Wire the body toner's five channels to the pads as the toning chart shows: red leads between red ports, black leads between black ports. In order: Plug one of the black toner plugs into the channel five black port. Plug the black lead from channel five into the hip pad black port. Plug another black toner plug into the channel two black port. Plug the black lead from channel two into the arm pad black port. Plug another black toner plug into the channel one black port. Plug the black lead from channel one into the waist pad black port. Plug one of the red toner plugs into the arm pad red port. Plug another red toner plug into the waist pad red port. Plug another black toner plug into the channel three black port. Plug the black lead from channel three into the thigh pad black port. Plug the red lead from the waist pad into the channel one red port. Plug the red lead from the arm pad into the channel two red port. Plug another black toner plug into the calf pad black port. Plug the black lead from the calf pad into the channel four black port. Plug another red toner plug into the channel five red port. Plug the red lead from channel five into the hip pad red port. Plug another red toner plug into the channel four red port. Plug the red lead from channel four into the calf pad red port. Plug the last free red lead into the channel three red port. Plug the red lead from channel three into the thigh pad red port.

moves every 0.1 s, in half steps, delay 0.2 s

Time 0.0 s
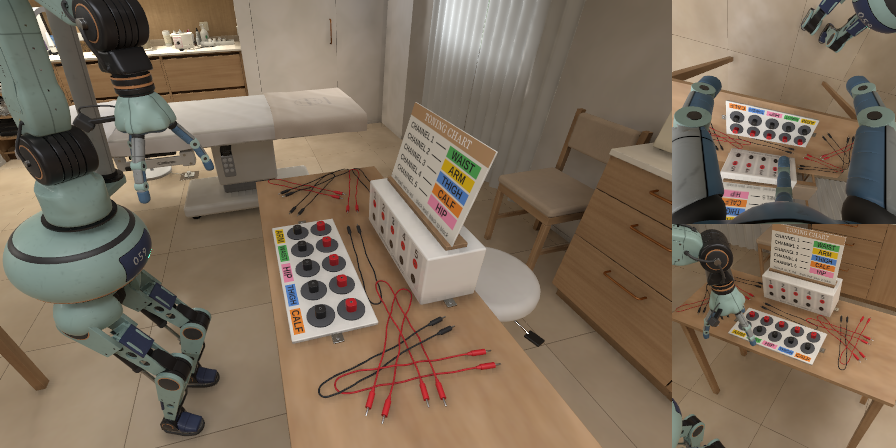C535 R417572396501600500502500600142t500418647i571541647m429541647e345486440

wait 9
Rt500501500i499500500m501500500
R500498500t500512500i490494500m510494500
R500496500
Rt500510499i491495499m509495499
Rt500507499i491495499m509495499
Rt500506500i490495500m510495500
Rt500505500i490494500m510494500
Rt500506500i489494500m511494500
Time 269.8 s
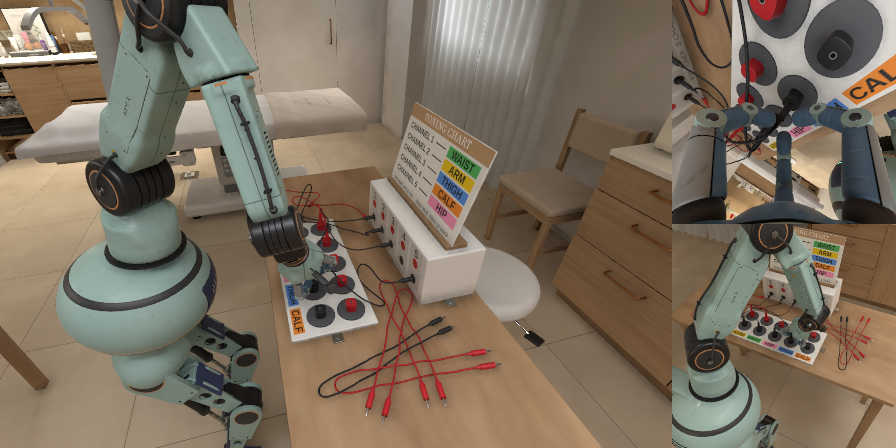C535 R484636392514586549405525482021t500481633i516509633m484509632e447503385

hold
hold
R496490490
R497474480498500498500
R507440482492496488500
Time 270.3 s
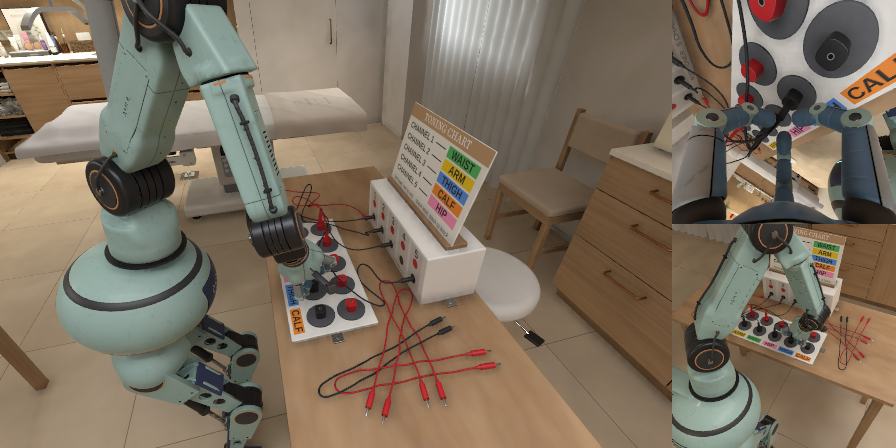C535 R484635391514586549405525482021t500481633i516509633m484509632e446503385

R518408495485490479500
R527404529481476481500
R532420565481460485500
R533442589482450491500
R528460603484446497500
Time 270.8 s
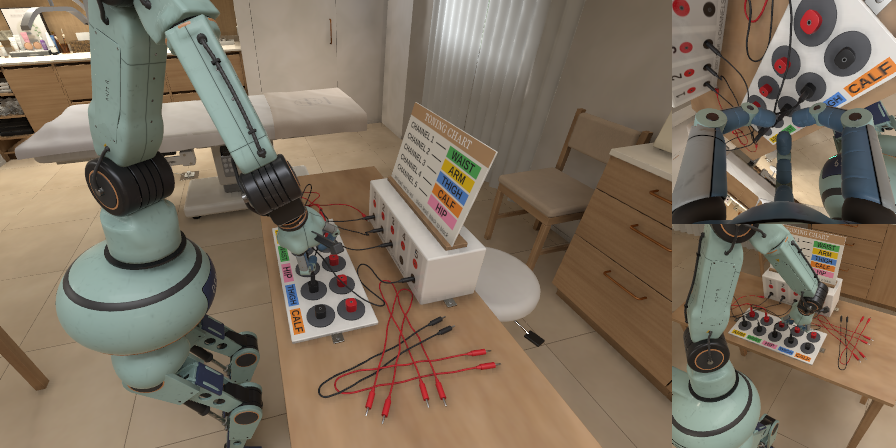C535 R489614395519590540415535461021t500481633i516509633m484509632e428492398

R522472611484446497500
R516482617486446499500
R512492619486446499500
R510502616484448499500
R508510618484450499500
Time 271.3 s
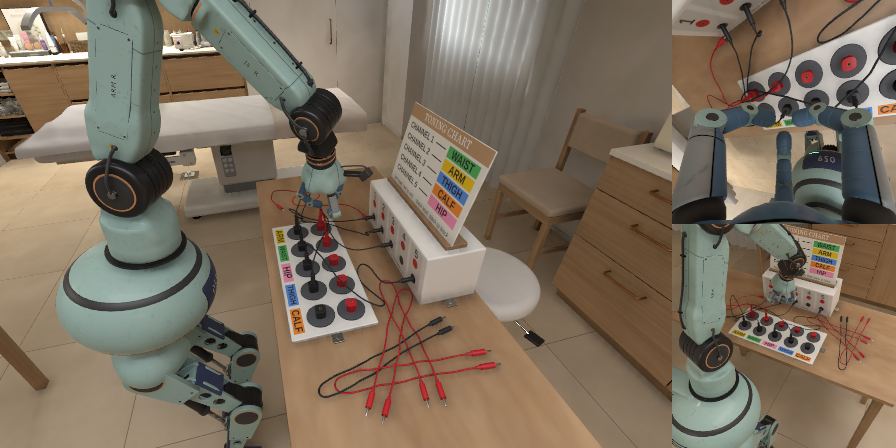C535 R494607426502596530446526420021t500481633i516509633m484509632e427491408

R506516618486454497500
R508520618488458496500
R512526617488460496500
R518532615488464494500
R524538609490470492500
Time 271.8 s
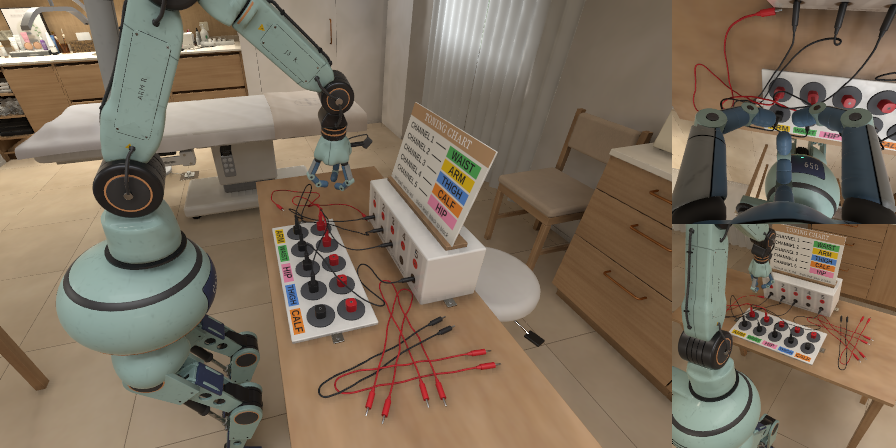C535 R497611458495599513486512402021t500481633i516509633m484509632e437497420

R532550603490476492500
R539560589492482494500
R549574572494488494500
R556584552494494496500
R553580532496500496500
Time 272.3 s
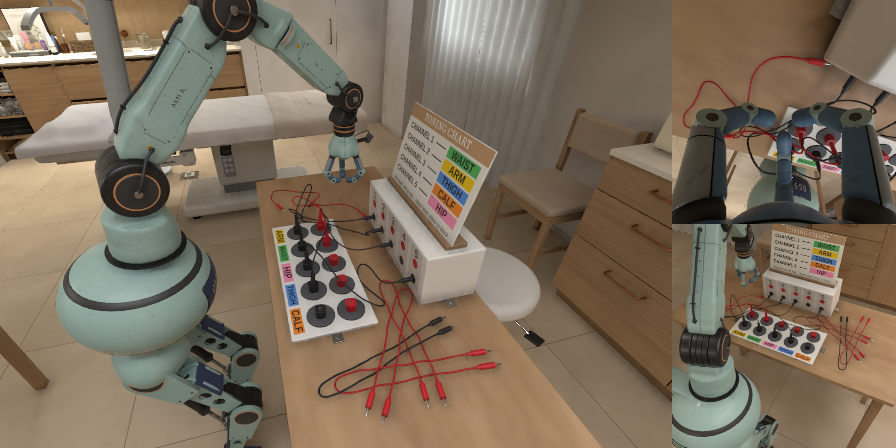C535 R506625484499600502508503400021t500481633i516509633m484509632e451512439

R546566514498502498500
R530542503
R514522499
R506508498
hold
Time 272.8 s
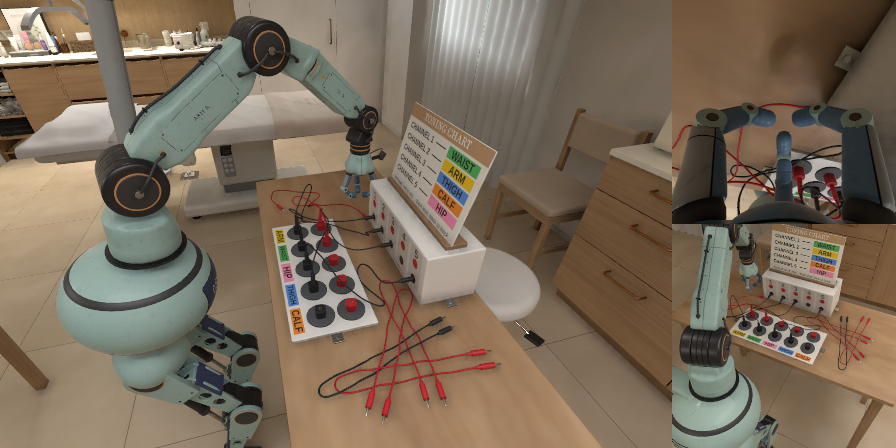C535 R516640488500600500508500400021t500481633i516509633m484509632e460526446

R500502500
hold
R500502500
R498514500
R498528498
R498536498
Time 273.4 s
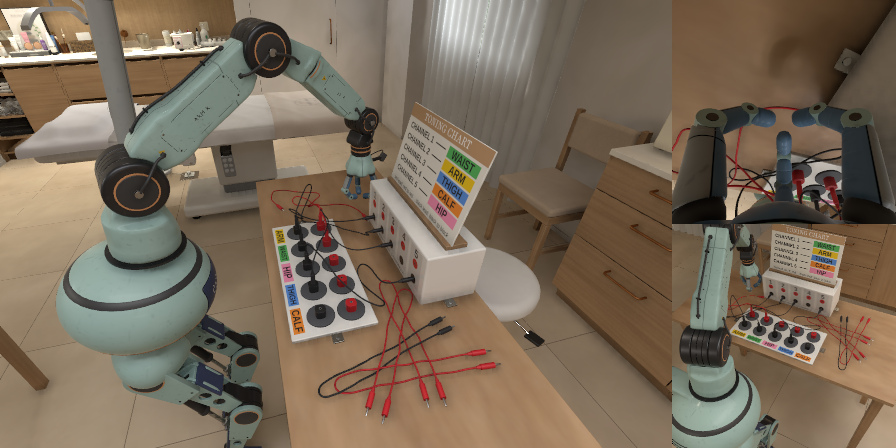C535 R517642488500600500508500400021t500481633i516509633m484509632e461527447

R500534498
R500532500
R500528500
R498524500
R500518500
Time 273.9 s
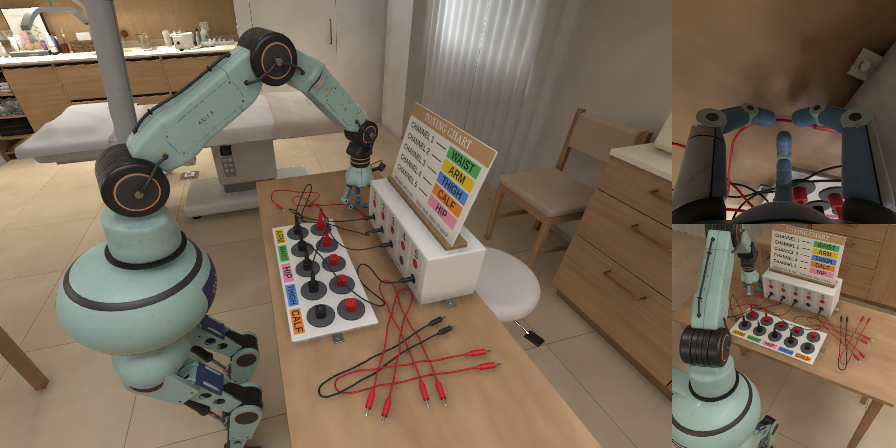C535 R516652488500600500508500400021t500481633i516509633m484509632e463532448

R500510500
hold
Rt500505500i495498500m504498500
hold
Rt500505500m504498500
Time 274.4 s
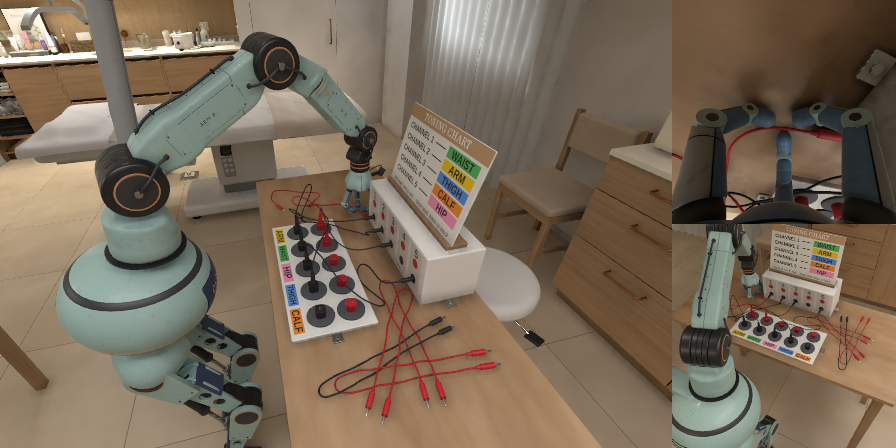C535 R516653488500600500508500400019t500482633i515508633m485509632e464533449

Rt500504500i496498500m504497500
Rt500504500i496497500m504497500
Rt500504500i496497500m504498500
R500502500t500504500i496498500m504498500
Rt500504500i496498500m504498500
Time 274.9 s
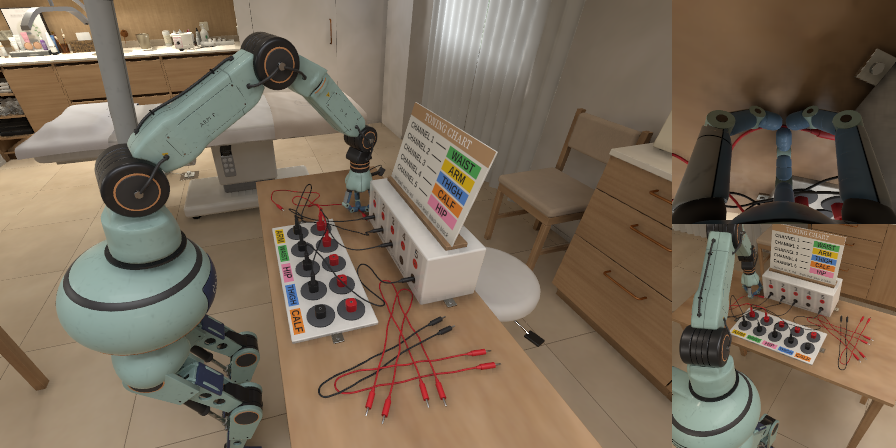C535 R516653488500600500508500400004t500490632i508505633m491505633e464533449

Rt500505500i496498500m505497500
Rt500505500i495497500
Rt500501499i498499499m502499499
Rt500505496i493496495m507496495
Rt500509493i489494491m511494491
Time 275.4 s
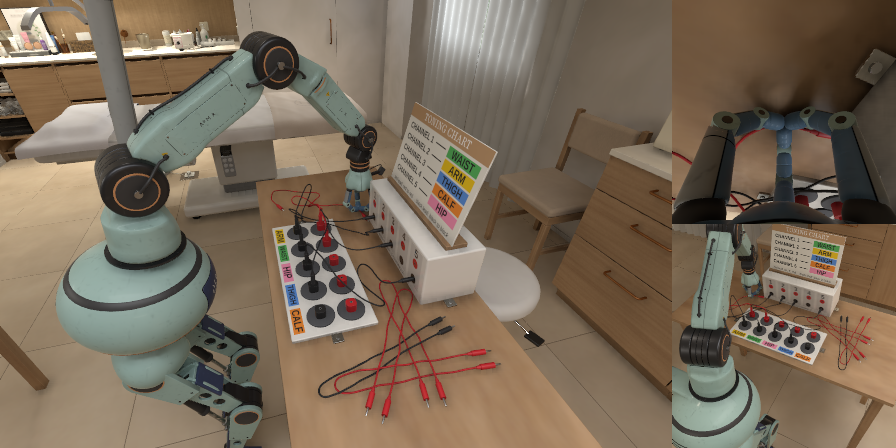C535 R516653488500600500508500400001t500492634i508504634m492505634e464533449

Rt500511492i487492489m514492489
R498504502
R489504516500496500500t500510493
R479504531500490500500
R477504537500484500500
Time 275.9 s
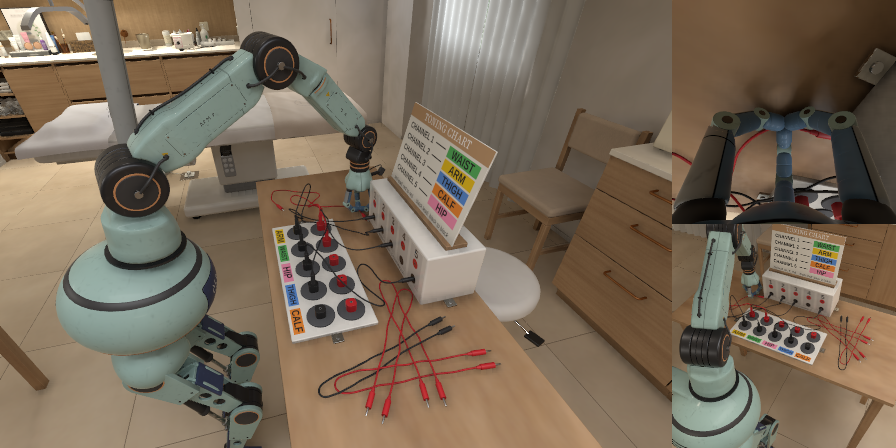C535 R515653489500600500509500400000t500493633i507504634m493504634e463533449

R483504531500478500500
R491504522500472500500
R497504516500470500500
R502504510500472500500
R504504506500476500500
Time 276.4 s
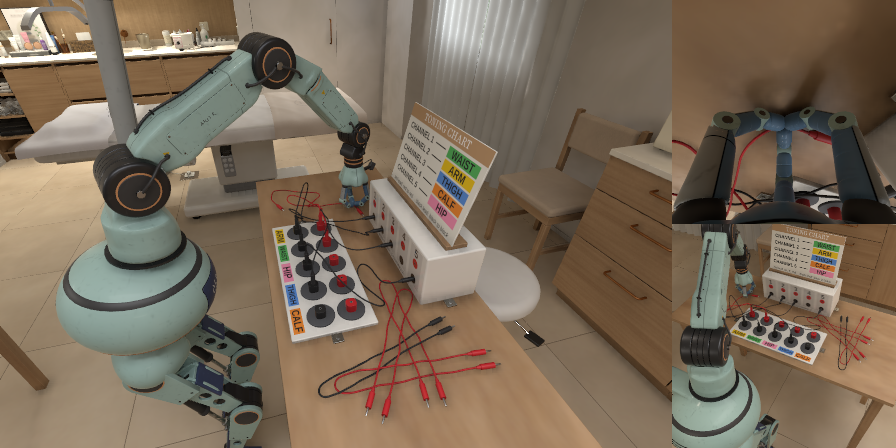C535 R512653496500600500531500405000t500493633i507504634m493504634e461534453

R504504506500480500500
R504504504500480500500
R508504504500472500500
R512504504502466500500
R512504504502464500500
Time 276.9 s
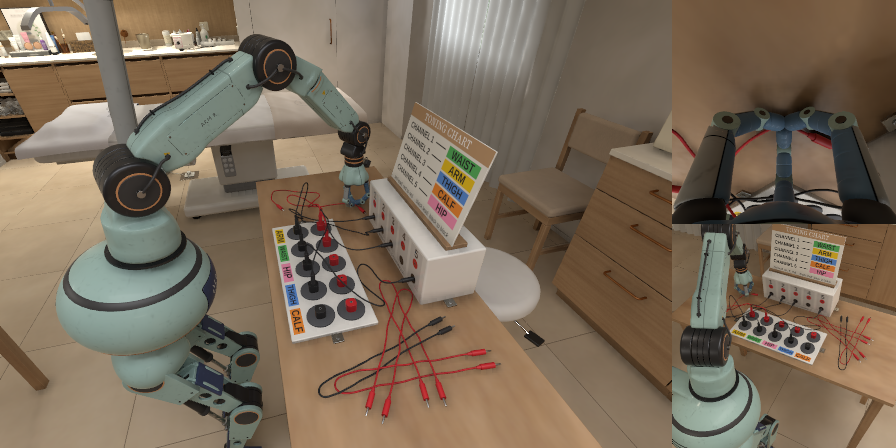C535 R513653497501600500551499414000t500493633i507504633m493504634e462535454

R510504504500464500500
R510504504500464500500
R512504504500466500500
R512504502500468500500
R510504502500470500500m513493490
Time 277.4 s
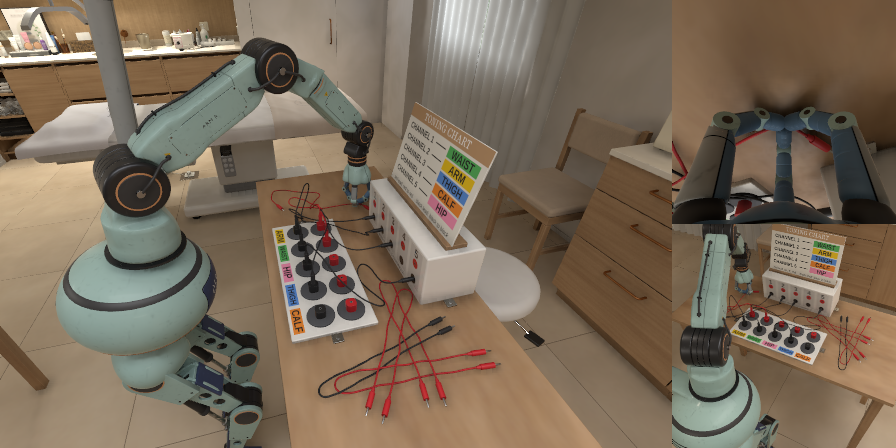C535 R515653498501600500576500436000t500493634i507504633m493504634e463537454

R508504502500480500500t500505495i492495493m508496493
Rt500496498i502500497m499501497
Rt500490500i508504499m492505499
Rt500489500i510505500m491506500
Rt500490501i508505501m492505501
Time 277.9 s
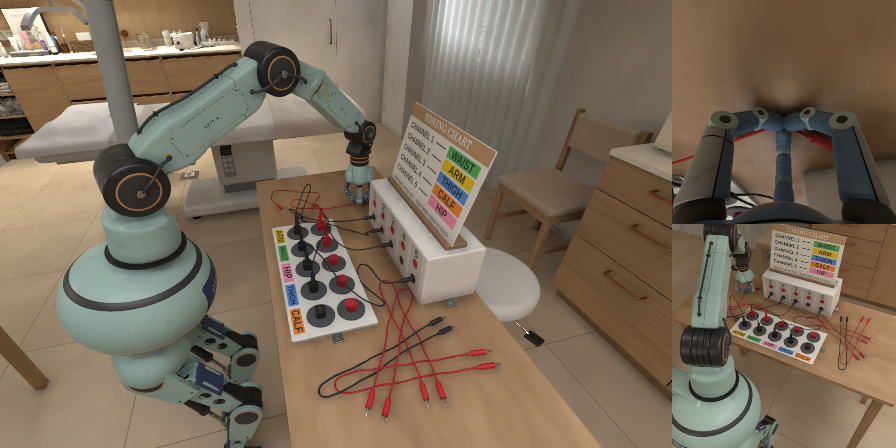C535 R517653499501600500585500447010t500487632i511506632m489506632e463538454

Rt500493501i504502501
Ri501501501
R500500500
R500490500
R500476500t500502499i498499499m502499499
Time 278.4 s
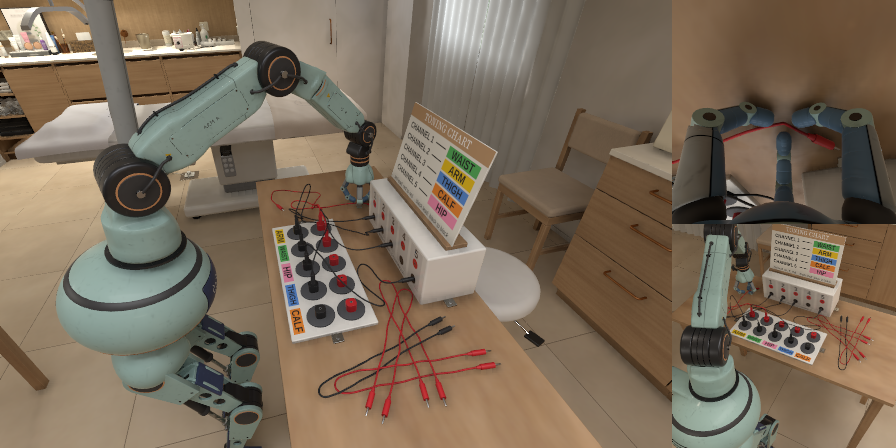C535 R517653499501600500585500447023t500479632i516509632m483510632e463538454

R500452500t500506498i495497497m505497497
R500440500t500508496i492495494m509495495
R500458500t500501500i499500500m501500500
R500486500t500498502i504503503m497502503
hold
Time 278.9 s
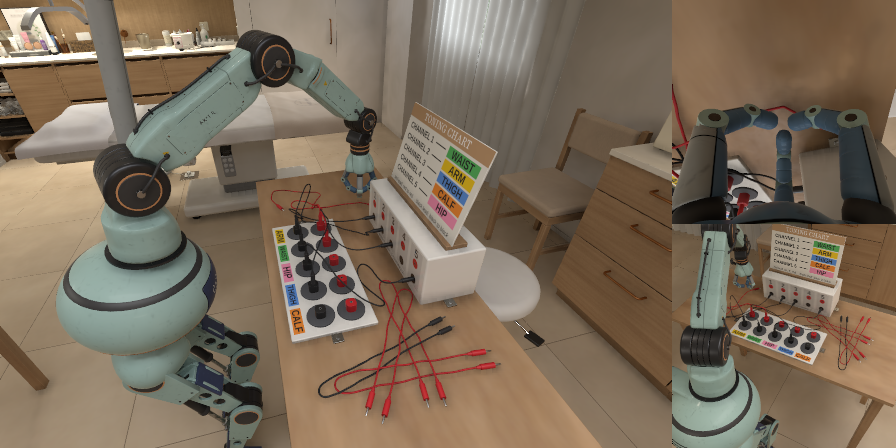C535 R517642499501600500585500447011t500485630i510506629m489506629e461532452

hold
R498494498496522496500
R496486494490546490500i501500500
R494484494491554486500m499500500
R494486494491554482500
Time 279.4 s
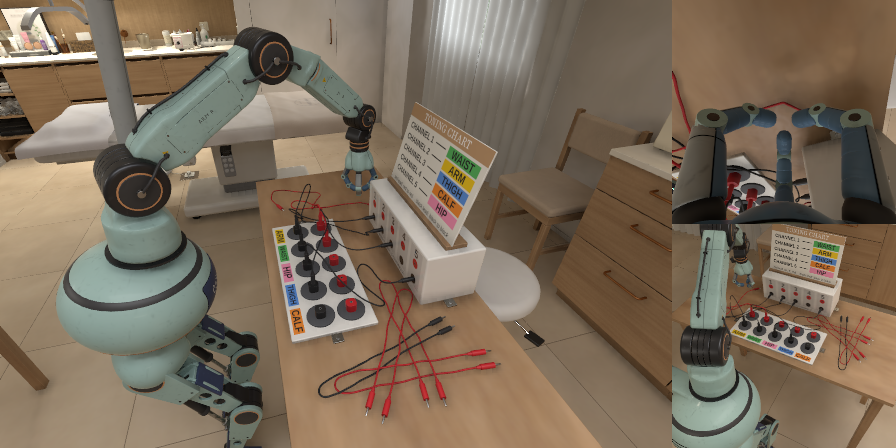C535 R517640498505600495571493430020t500482633i516509633m485509633e459531452

R496490494493552482500
R500494494495552482500
R502500494497552480500
R504504494499554478500
R504508494501552478500
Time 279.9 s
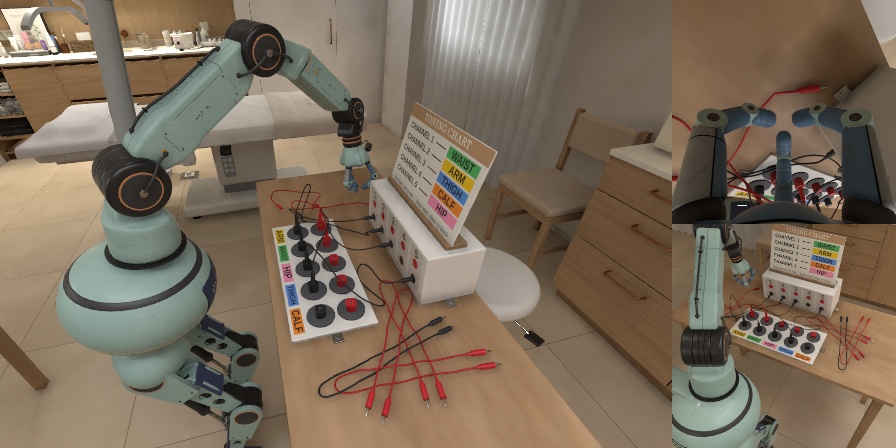C535 R517638496516598486531481407021t500482633i516509633m484509633e455528454

R504510494501550478500
R506510496501542480500
R506510496503534484500
R502506498502522488500
R500502500500510494500
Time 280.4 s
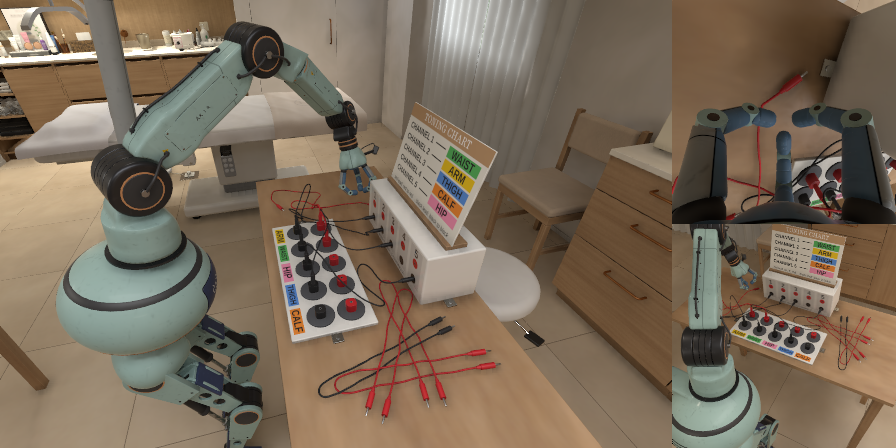C535 R518641494526594478485481403021t500482633i516509633m484509633e455530457

hold
hold
R522514495500502500500
R540528491500504500500
R540534493
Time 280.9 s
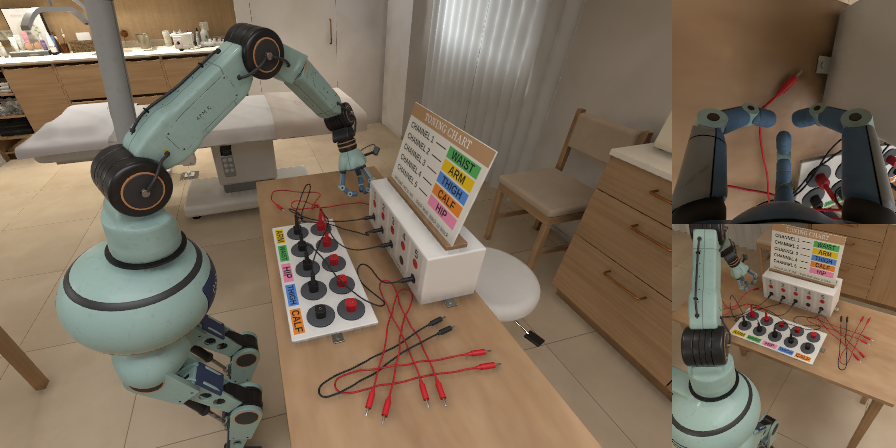C535 R522643493527593476479482404021t500482633i516509633m484509633e455531458

R532530495500502500500
R520528497
R512528498
R506524498
R502516498
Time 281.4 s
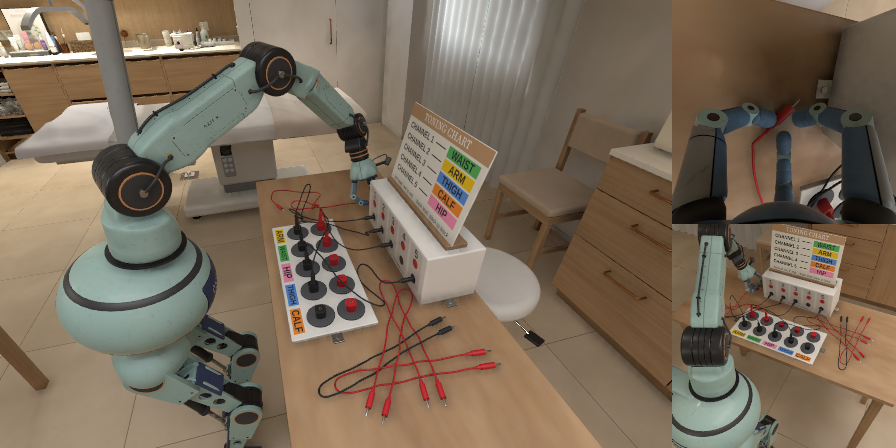C535 R528651492527593476478481404021t500482633i516509633m484509633e461541459

R500510500
R500508500
hold
R500506500500502500500i500500502
hold
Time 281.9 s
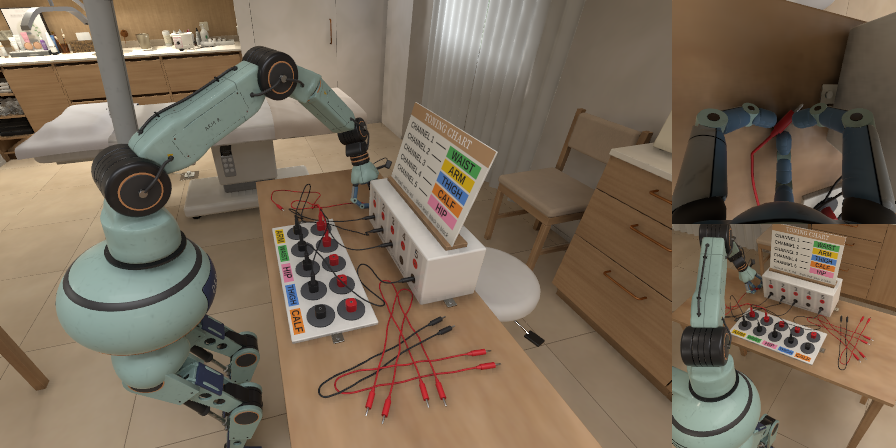C535 R528652492527593476478482404020t500482632i516509631m484509632e461542459

hold
Rt500504500i497498501m504498500
hold
Rt500505500m504498500
Rt500504500i497498501m499500500
Rt500504500i496498501
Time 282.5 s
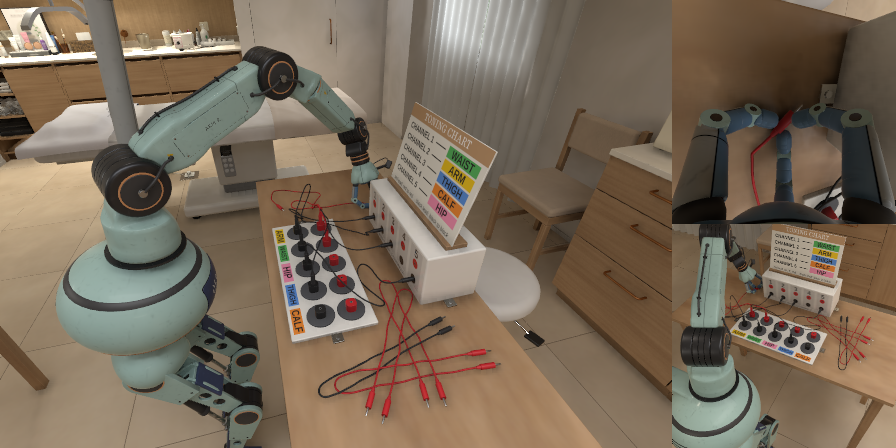C535 R528652492527593476477482404016t500486632i515509632m486508633e461542459

Rt500504500
Rt500500499i499499500m503498498
Rt500502497i497497498m507496496
Rt500503496i495496496m509495495
R494496504m506496496
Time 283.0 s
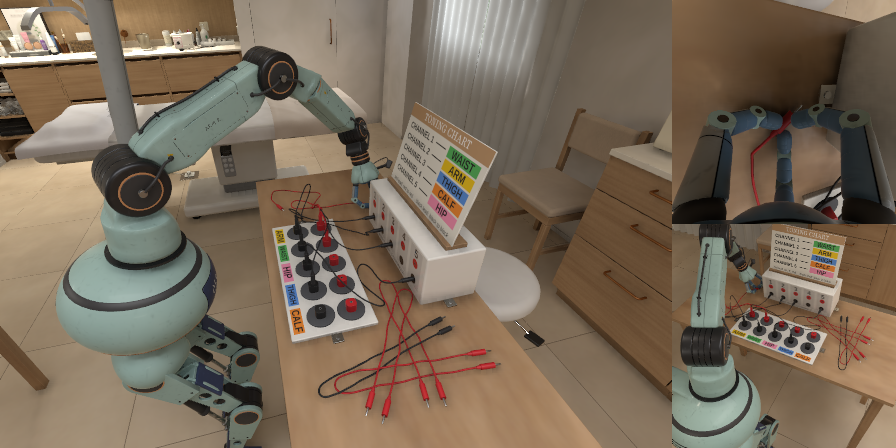C535 R529652492528593476477482404014t500489633i515509632m486508633e461542459

R490482506i496499500
R486466507i500501502m503495498
R482456509t500503498i502502503m502496498
R482450511m502495498
R482452511
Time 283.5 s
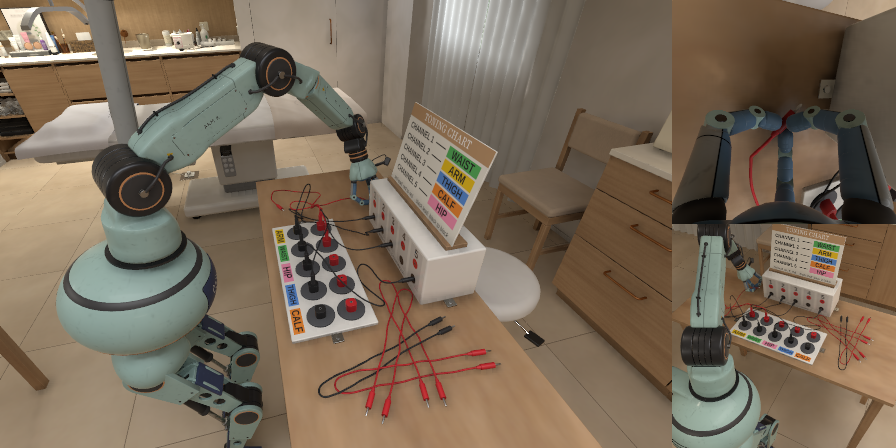C535 R526647494527593476477482404009t500488632i510506630m489508632e458537459

R488472508i501500501
R496490502i501500500m501496498
Rt500502498i502500500m500497499
hold
Ri500500499
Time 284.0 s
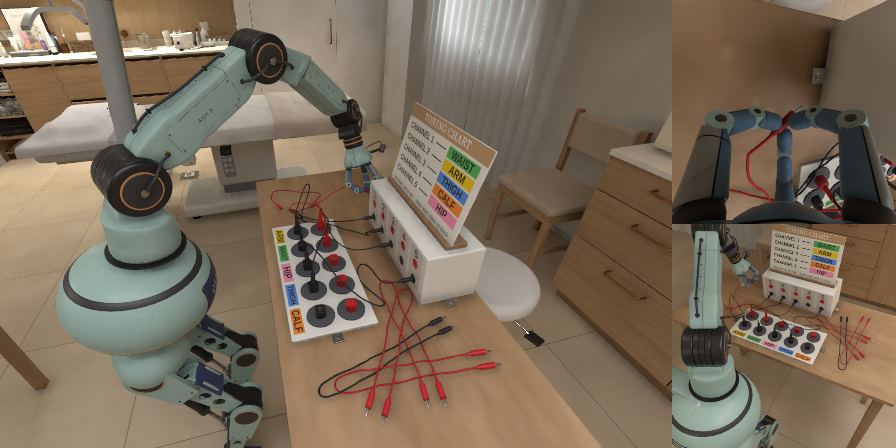C535 R523639495527593476477482404011t500488632i512507631m488507632e456532458

hold
R488488494508486504500
R469470483520466509500
R455456470528454507500i499500500m502498499
R451454462530452503500t500503498i499499500m502497499
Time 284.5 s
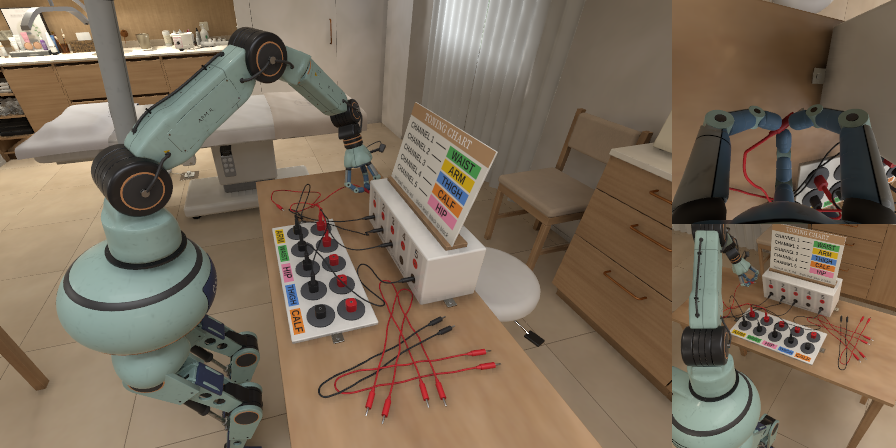C535 R520636494527595485490488401011t500488632i513507630m487507632e454525453

R454456454528452495500i498499500m503497499
R458458446527454487500t500504497i498499499m503497498
R468466447521462483500i498499499m504496497
R482480457511476484500t500505497i498499499m505496497
R489492468505486486500t500504498i499499500m503496498
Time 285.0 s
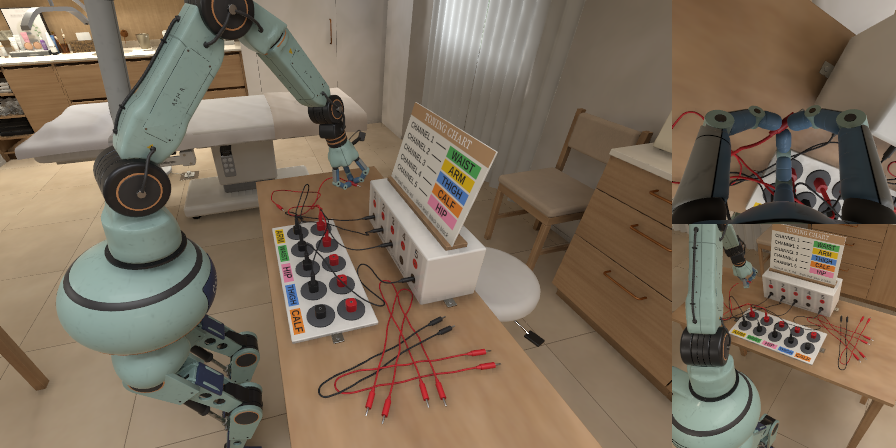C535 R509625483534592521532510406009t500488632i511506630m488507632e442503433

R493494472502488488500t500503498i502501501m501498499
R489494474504488488500t500502498
R487494473506486488500
R493500466503488482500
R502508454497492474500
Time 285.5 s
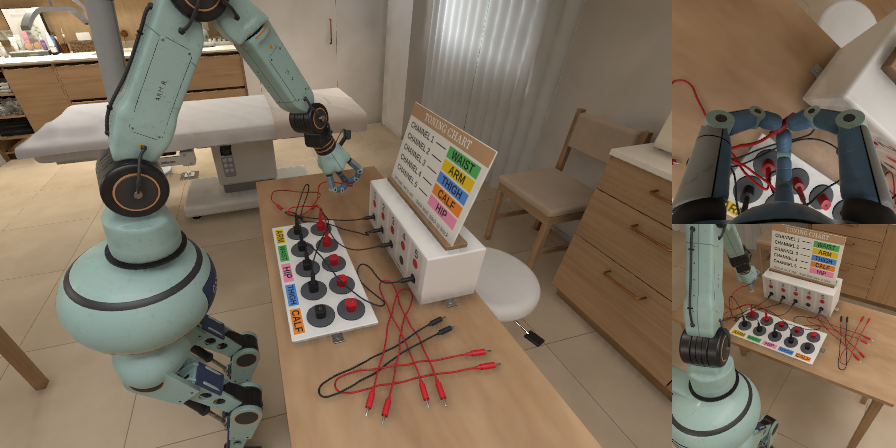C535 R506622476541586529545509411010t500489632i511507630m487507632e437499426

R506510446493494468500
R512520444489494464500
R526536447486498457500
R536546457486498457500t500503498i499500500m502497499
R541546480491490464500i498499499m503497498
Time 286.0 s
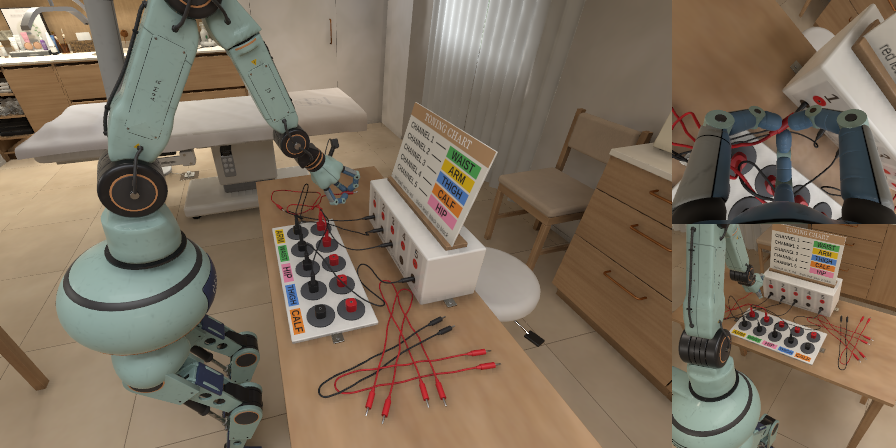C535 R508625462561574529551491415011t500489632i512507630m487507632e442501426

R534536497499486476500t500504498m504496498
R520520503502490488500t500504497i498499499m504496497
R508508502502494494500m504496498
Rt500502498i502501501m502498499
Rm501498500
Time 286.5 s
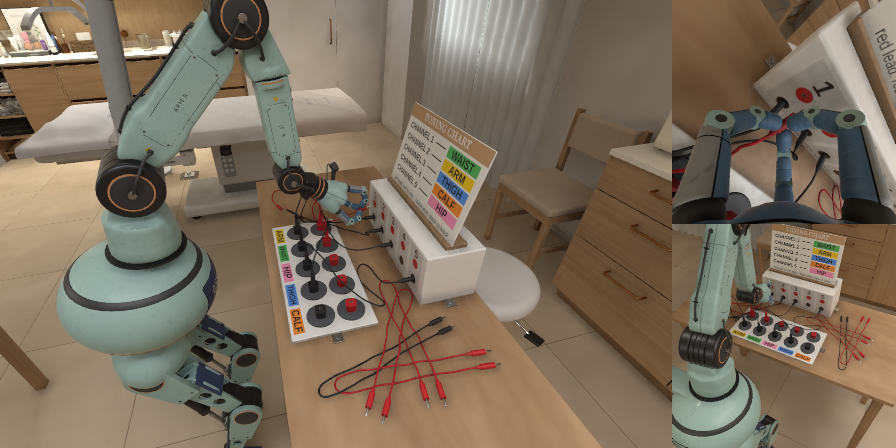C535 R517634458575559531553475419009t500489632i510506630m488507632e455512430

Rm501498499
hold
R500498508
R501490520
R505492520
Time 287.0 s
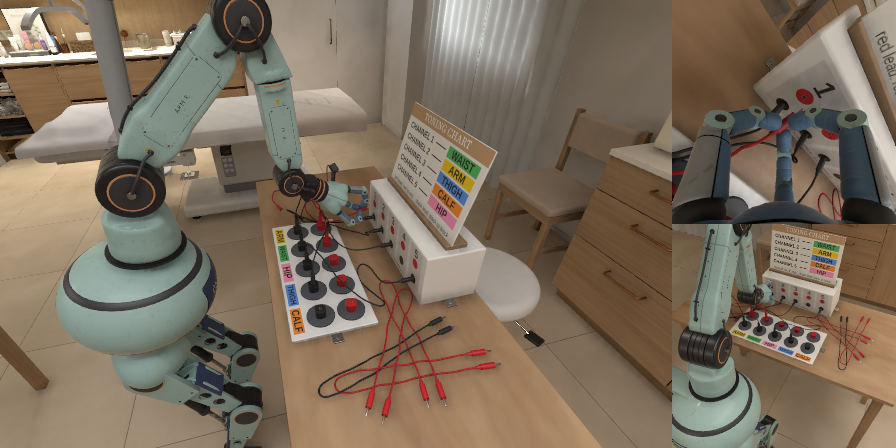C535 R517634458575558532554475420011t500488632i512507630m487507632e455512430

R514504509
R516512499
R514510497
R510506496
R506500498
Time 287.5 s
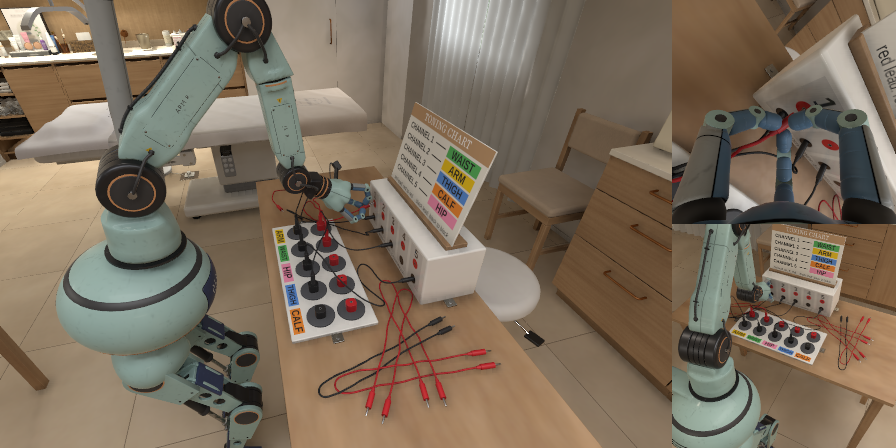C535 R520635461575558532554475420011t500488632i512507630m487507632e456513431

R504496500502502498500t500503498m502497499
R502494500504504494500i499500500m503497498
R500492498504504494500m502498499
R500490498504504494500i500500501
R502488498506504492500
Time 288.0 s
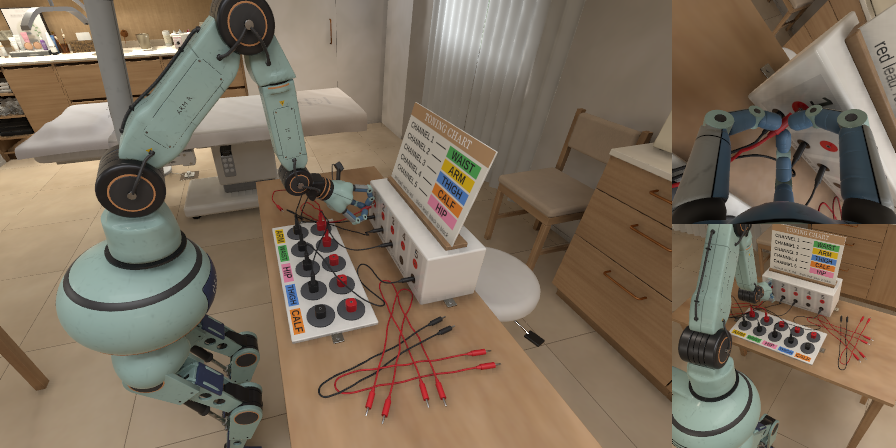C535 R521634461577556532552475418011t500488632i512507630m487507632e457514431

R504488500506504492500i500499500
R506490500504504494500t500504497i499499499m503497499
R508492500i498499498m503497498
Rt500503498i500501500m501498499
R504500500
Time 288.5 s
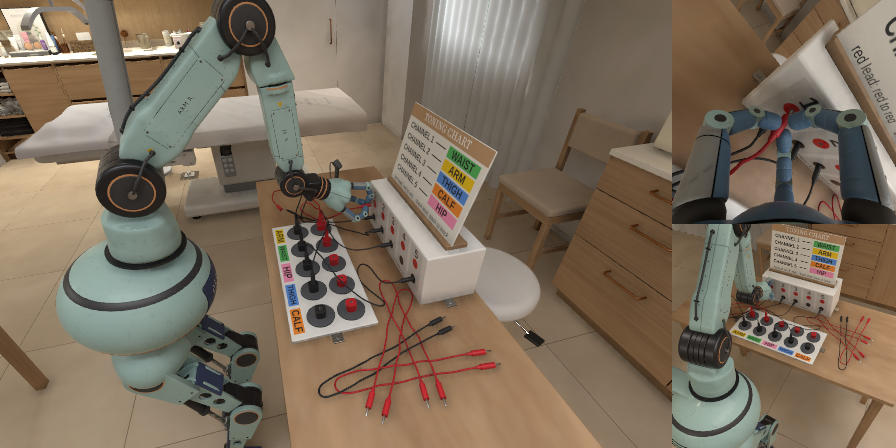C535 R522631461581550531547476415010t500488632i511506630m488507632e457514432

R502504500i502501501
Ri501500500
Ri501500500
hold
hold
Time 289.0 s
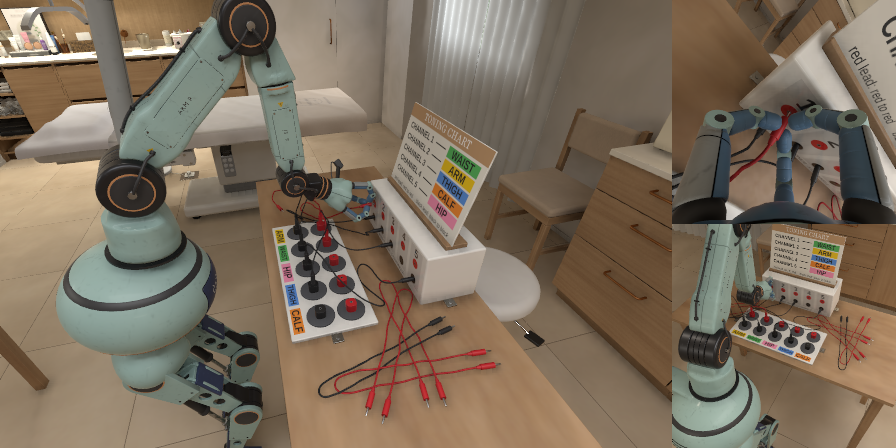C535 R522631461581550531547476415011t500488632i512507630m487507632e457514432

hold
hold
R504502502i499499500m502497499
R508502502t500504497i497498498m504496497
R508500502t500505497i496498498m506495497
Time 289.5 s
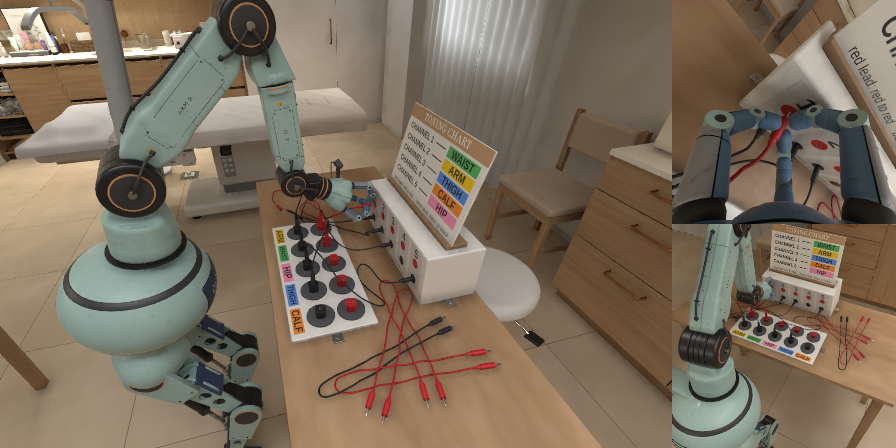C535 R522631461581550531547476415012t500488632i512507631m487508632e457514432

R508498500t500506496i496498497m507495496
R508498502t500507495i496498497m507494495
R510500502t500508495i496498498m508493495
Rt500509494i496498498m509492494
Rt500510493i496498498m510491493
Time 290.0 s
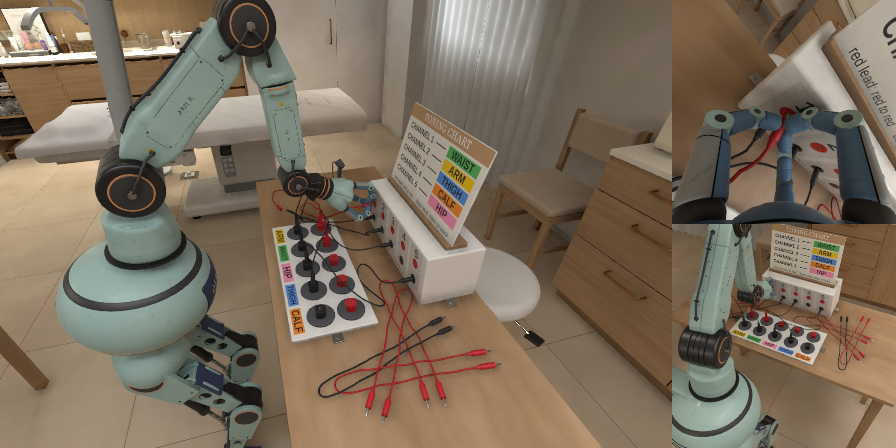C535 R524631461581550531547476415006t500489632i507504627m488508632e457515432

hold
hold
R506500502t500514489i492495493m516487486
R508500502t500513490i491495492m515488487
Rt500505497i497498498m506496497
Rt500499500i502501501m499501500
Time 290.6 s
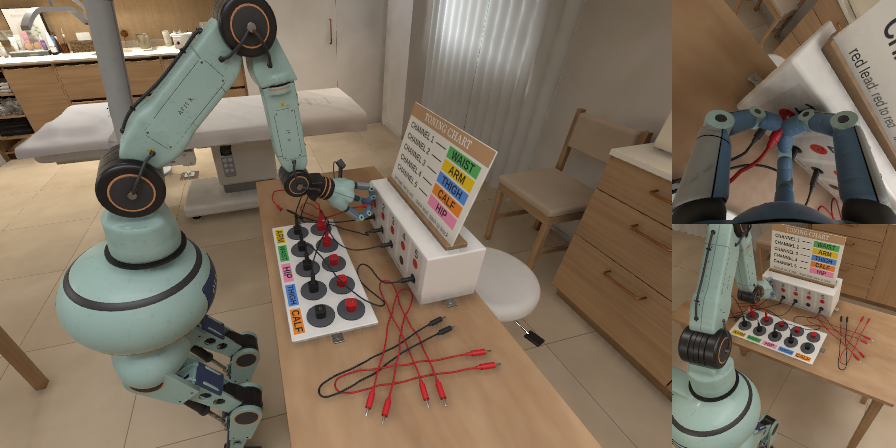C535 R524631461581550531548476415004t500489632i505503626m488508632e457515432

Rt500497500i504502501m497502500
R508500502t500496500
hold
Ri505503503
Ri506503504m501500500
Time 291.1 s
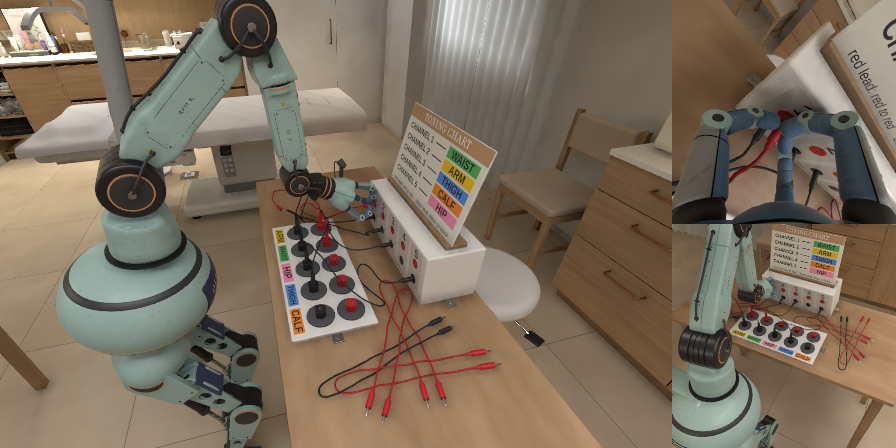C535 R524631461581550531547476415009t500485632i504503623m486510632e457515432

R500502500i507504505
R478502495i507504506
R460504491i507504505
R468504493t500499500i503502503m499499500
Rt500499501i502501503m499499501
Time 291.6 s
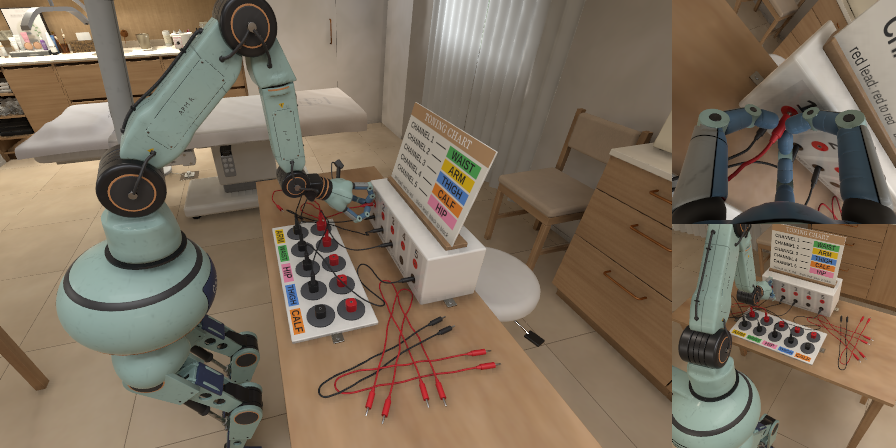C535 R519631460581550531547476415014t500484632i511507629m487510632e457514432

Rt500499501i502501503
Rt500505501i499499503m503497501
Ri497498501m504497500
Rt500505500m504497500
Rt500505500i496497500m505497500
